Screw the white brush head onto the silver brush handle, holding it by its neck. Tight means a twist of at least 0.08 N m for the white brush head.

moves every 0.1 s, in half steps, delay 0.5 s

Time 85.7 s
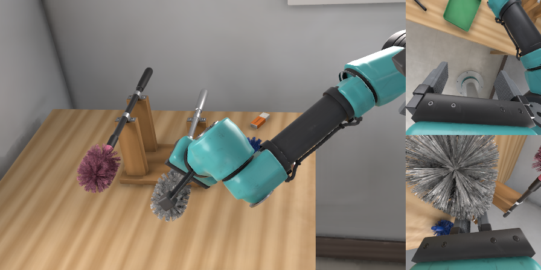C536 R471665447455570556423438514016 L563611392457590508507494600094

R502502500512500563500
R502502500510500555500
R502502500507500544510
R501502498505498528500
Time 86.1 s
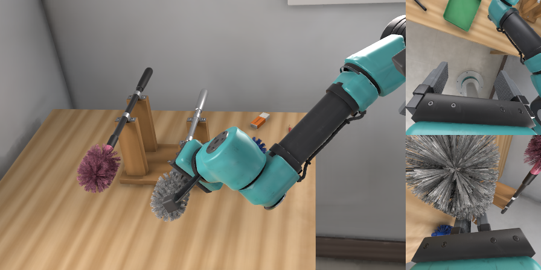C536 R472666447440553559440421511015 L562611392457590508507494600094

hold
R500500502498500492500
R500498502494502477500
R499496502492502459500
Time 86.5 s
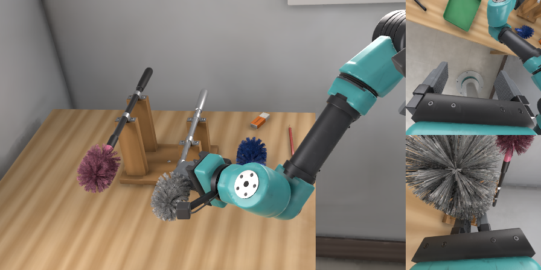C536 R472666447424519562478402504018 L562611392457590508507494600094

R499496502490500443500
R500496500488500437500
R500496500489500439500
R498500499491500449500
